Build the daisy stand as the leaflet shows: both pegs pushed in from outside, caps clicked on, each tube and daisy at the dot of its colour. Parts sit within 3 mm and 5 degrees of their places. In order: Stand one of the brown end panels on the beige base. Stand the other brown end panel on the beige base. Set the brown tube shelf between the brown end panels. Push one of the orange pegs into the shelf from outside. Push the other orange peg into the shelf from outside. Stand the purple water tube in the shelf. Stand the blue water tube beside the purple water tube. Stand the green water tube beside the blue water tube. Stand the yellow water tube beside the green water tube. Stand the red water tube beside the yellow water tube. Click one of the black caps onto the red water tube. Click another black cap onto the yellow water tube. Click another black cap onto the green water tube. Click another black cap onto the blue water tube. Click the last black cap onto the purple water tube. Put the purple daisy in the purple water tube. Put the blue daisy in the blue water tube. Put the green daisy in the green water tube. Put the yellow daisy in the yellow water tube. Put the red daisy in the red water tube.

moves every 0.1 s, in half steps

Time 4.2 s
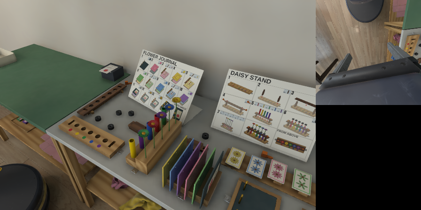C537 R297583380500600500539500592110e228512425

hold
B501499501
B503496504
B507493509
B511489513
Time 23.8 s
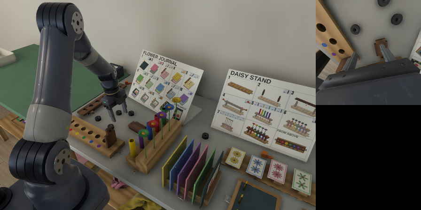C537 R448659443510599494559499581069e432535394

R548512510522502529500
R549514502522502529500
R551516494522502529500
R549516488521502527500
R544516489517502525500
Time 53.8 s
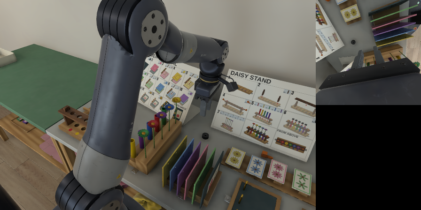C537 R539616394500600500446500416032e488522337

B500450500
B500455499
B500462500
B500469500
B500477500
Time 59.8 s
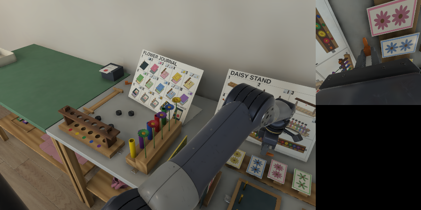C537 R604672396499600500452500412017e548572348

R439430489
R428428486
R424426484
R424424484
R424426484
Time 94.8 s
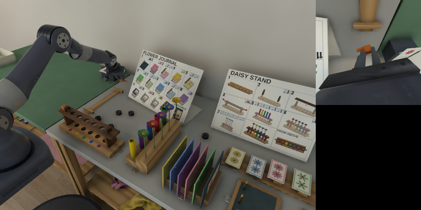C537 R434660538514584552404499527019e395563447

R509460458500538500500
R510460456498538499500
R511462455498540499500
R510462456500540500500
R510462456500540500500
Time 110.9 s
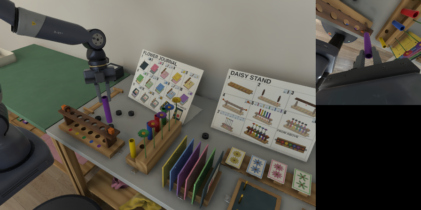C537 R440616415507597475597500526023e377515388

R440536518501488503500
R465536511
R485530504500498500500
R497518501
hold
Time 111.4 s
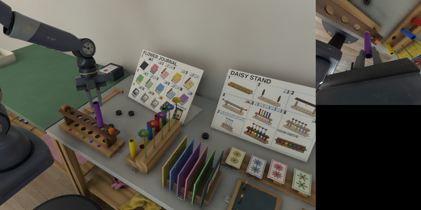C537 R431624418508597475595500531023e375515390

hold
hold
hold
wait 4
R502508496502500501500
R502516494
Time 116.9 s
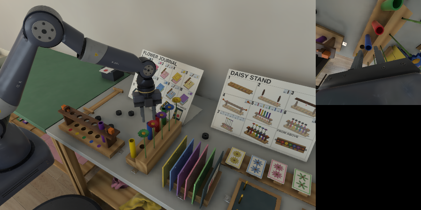C537 R484642416503599486598500521034e416538398

R498502499
hold
hold
R498510499
R498522499
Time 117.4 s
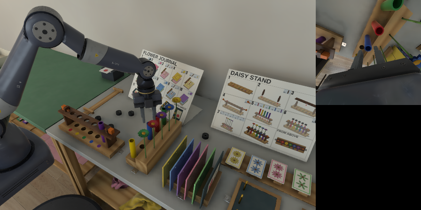C537 R484644416503599486598500521034e417539398

R498528499
R500528500
R500526500
R498520499
R498510499
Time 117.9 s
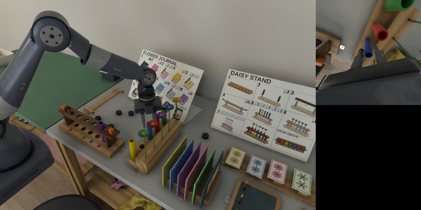C537 R484651416503599486598500521034e420542399

hold
hold
R498498499501500498486
hold
hold
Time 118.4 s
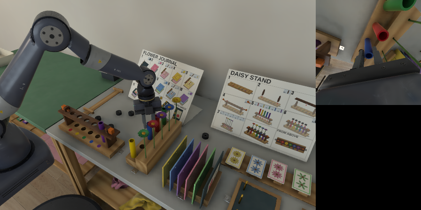C537 R484652416504599486598499521023e419542399

hold
hold
hold
R499482497
R498464499
R497450501
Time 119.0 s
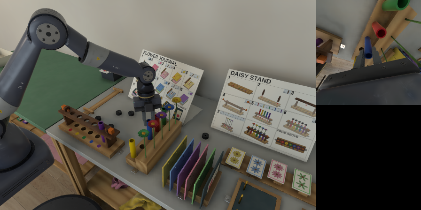C537 R484647416504599486598499521023e418540398

R493444506
R480448520
R463456536500498500500
R445458550
R433456554499496502500
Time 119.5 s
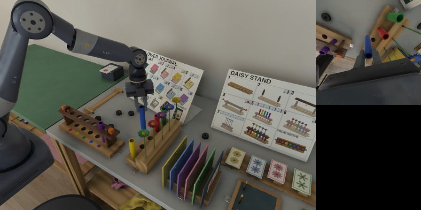C537 R476635423504599486597499522023e409533400

R418460543502494501500
R407466527502496501500
R402470510500496500500
R400474498
R396478490500496500500
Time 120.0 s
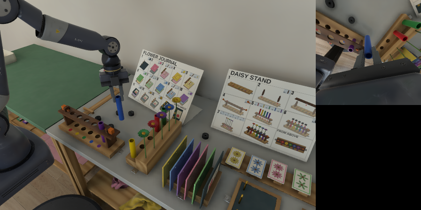C537 R448625430505599487596499527023e390522397

R398482484
R403484482501498503500
R408484482501496503500
R422488484
R440496487500498500500
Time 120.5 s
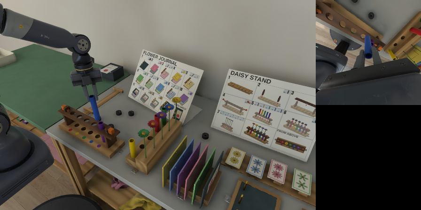C537 R424622425505599487596499530023e371514387

R465512491
R483520495
R494516498499500502500
hold
hold
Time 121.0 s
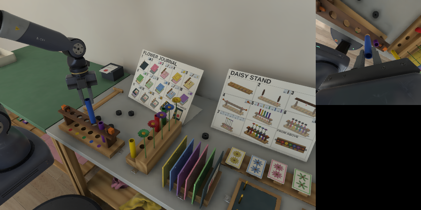C537 R420625424505599487595499530023e370514387

hold
hold
hold
hold
R502500501
hold
R501500498
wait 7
R500508500
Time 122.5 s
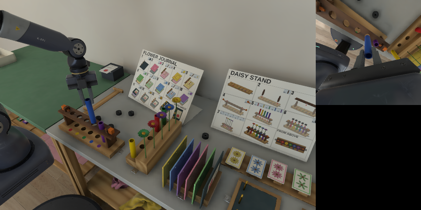C537 R421625424505599487595499530023e370514387

R500516500
R500518500499500502500
R500516500
hold
hold
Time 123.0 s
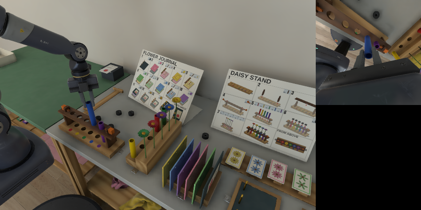C537 R421629424504599487595500530023e372515389

hold
R499516497
R499532497
R500548500
R502556501
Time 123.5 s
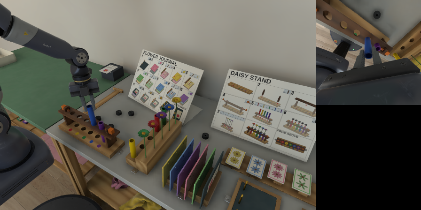C537 R420635424504599487595500530023e376516392

R500556500
R499550497
R499534497
R501522498
R500516500
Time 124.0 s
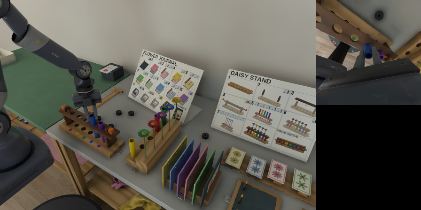C537 R420646424504599487595500530023e383519399

R500512500
R498506499
hold
hold
hold
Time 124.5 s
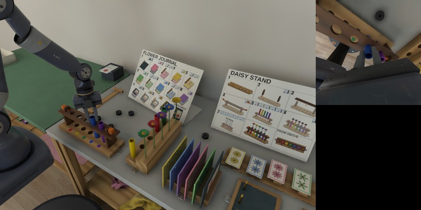C537 R420649424504599487595500530023e384520400

R501508498
R501514498
R500516500
R500512500
hold
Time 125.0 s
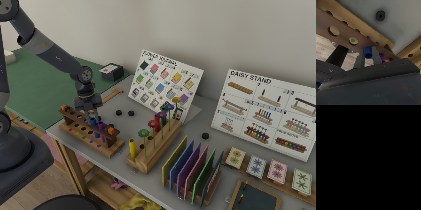C537 R420652424504599487595500530023e386521402

R501504498
hold
hold
R501504498500500500511
hold
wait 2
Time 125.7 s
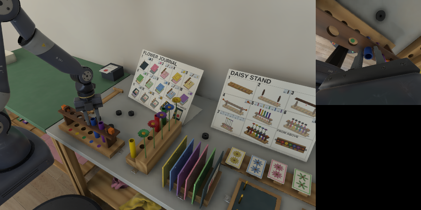C537 R421652424504599487595500530034e387522402

R500490500
R500472500
R506462501
R516462503
R539472506500502500500
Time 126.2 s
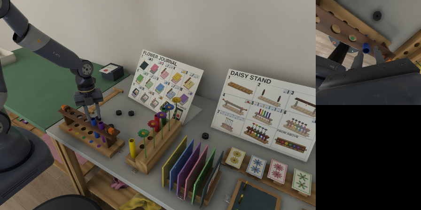C537 R423645425504599487595500530034e383519399

R564484513
R584494517500502500503
R600494520500504500500
R607494520
R607492520501504498500
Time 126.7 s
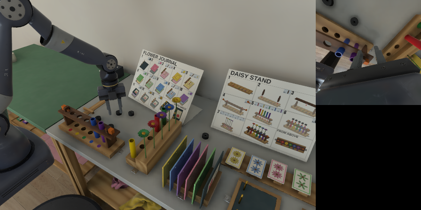C537 R446643430503599487596500527037e395525402

R609492521501504498500
R609492521
R607494520500504500500
R605494519
R606492522499504497500
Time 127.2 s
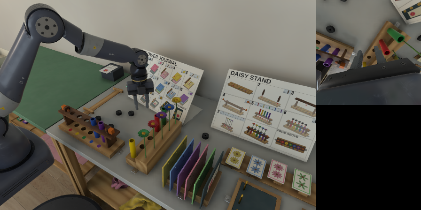C537 R478641436503599487597501524037e412538407

R606492522
R596494520501502498500
R579496515501502498500
R555504509501502498500
R528518506
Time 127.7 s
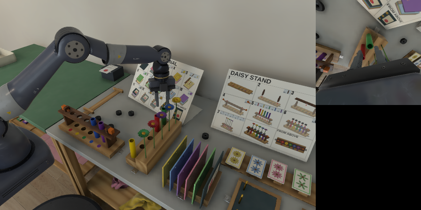C537 R499641441503599486598500521037e426556411

R512518503
R504508502
hold
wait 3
R496498498
hold
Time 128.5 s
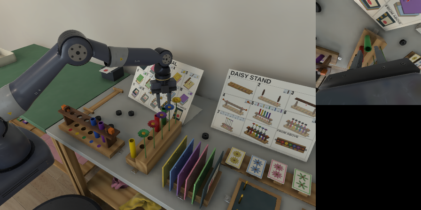C537 R500643441503599486598500521037e427559411

R496496498
hold
hold
hold
R497510497
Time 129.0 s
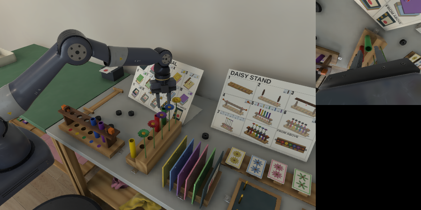C537 R500643441503599486598500521037e427559411

R497520497500502500500
R499524497
R499524497
R498522499
R498518499
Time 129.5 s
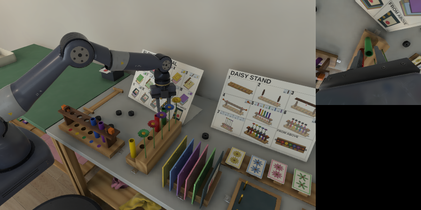C537 R500650441503599486598500521037e428561412

R498510499
hold
hold
R498498499500500500483
hold
hold
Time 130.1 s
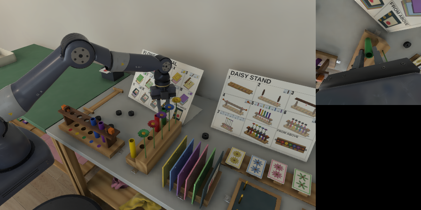C537 R500651441503599486598500521023e429562412

hold
hold
hold
R499480497
R499462497
R496448500
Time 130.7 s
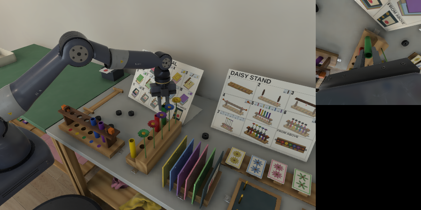C537 R500646441503599486598500521023e428560412

R490446502
R472458510500498500500
R448476519
R428482530500498500500
R412482532500498500500
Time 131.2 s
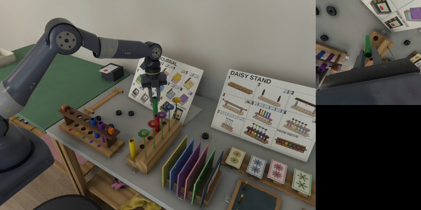C537 R487637446503599486598500522023e420550412

R400482524500496500500
R396480514
R397478501500498500500
R396476490499498502500
R398476480499496502500
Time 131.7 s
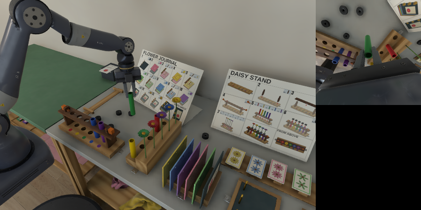C537 R462633448504599486597500525023e402533410

R397476475
R400476470500498500500
R401476466
R402478464501498503500
R401476466501496503500
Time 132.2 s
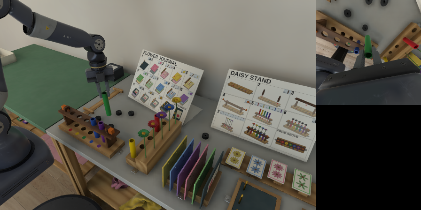C537 R431626439504599487596500528023e383520400

R403476467
R410478467
R423484471499498502500
R442492479
R464508487
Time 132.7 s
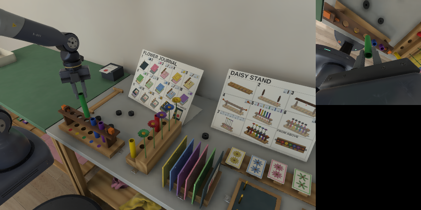C537 R411622431504599487596500529023e367513387

R483520493500500500500
R496514498
hold
R500500500
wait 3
R503500499
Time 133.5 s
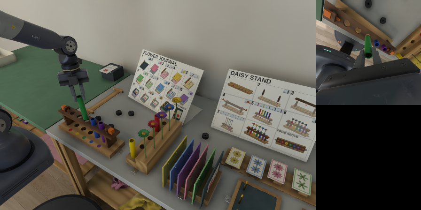C537 R409625431505599487596500529023e367514387

R504500500
hold
hold
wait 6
R501506498
R499514497499500502500
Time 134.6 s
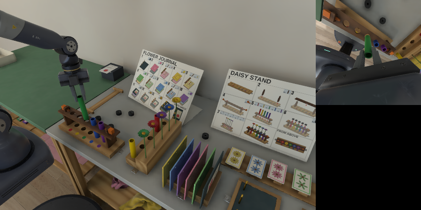C537 R410626431504599487596500529023e367514388

R499516497
R501512498
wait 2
R500500500
hold
R500502500
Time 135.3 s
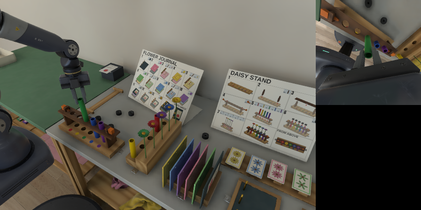C537 R410628431504599486596501529023e369514390

R500514500
R501530498
R501548498
R501558498
R500556500
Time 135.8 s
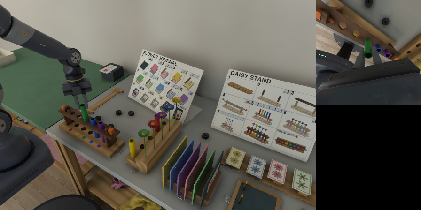C537 R410638431504599486596501529023e374516396

R498548499
R498536499
R501522498
R501514498
R501512498
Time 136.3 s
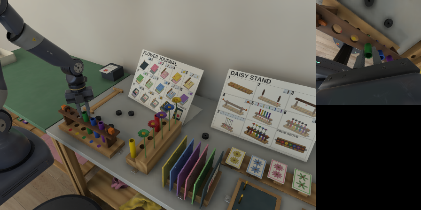C537 R410647431504599486596501529023e379519402

R500508500
hold
hold
hold
R499506497
R499514497
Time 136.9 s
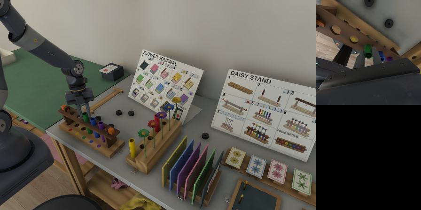C537 R410649431504599486596500529023e380520403

R501516498
R501514498
hold
hold
R498504499500500500511
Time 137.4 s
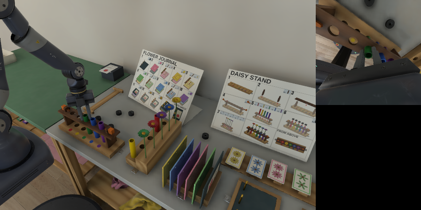C537 R410651431504599486596500529023e381521405

hold
hold
hold
R501496498
R501482498
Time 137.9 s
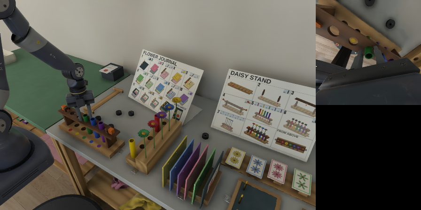C537 R410652431504599486596500529034e381521405

R500468500
R498464499
R496466498500498500500
R494470499500492500500
R488474502500486500503
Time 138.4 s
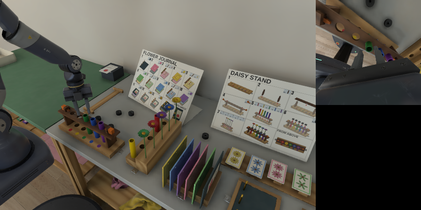C537 R409643431504599487595500532034e376517399

R482470501500480500500
R480468502500476500500
R482472501500480500500
R487480501500486500500
hold
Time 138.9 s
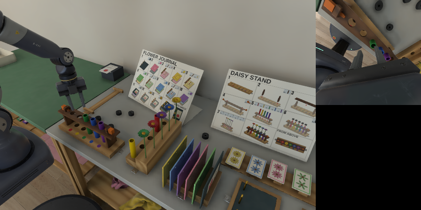C537 R404636432507599488587500548037e369515392

hold
hold
R500498500 B500497500
R500498500 B500489500
B500478500
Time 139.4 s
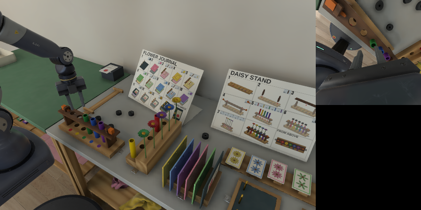C537 R405635431507599487587500549037e370515391

B500466501
B500456501
B500447501
B500442501
B500438501
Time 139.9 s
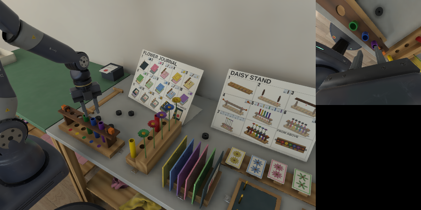C537 R427635417507599488587500549037e391515378

B500436501
B500436502
B500439502
B500444501
B500450500
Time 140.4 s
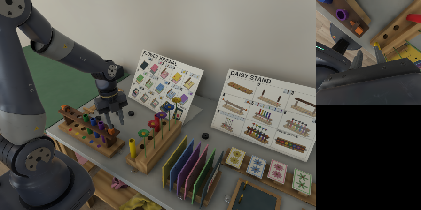C537 R455635399507599488587500550037e419515359

B500459501
B500469501
B500480500
B500491500
hold
